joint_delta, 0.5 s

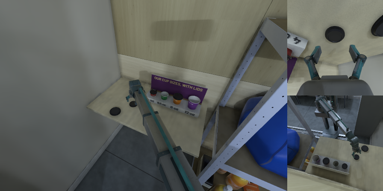R joints -45 90 180 180 0 -67 0, 694 642 68, 28 28 -92, -71 71 0, 82. Torso joints 604. Camera 31 208 783, 68 34 -65, 45 -89 0

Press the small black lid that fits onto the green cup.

R500477504504500523500500
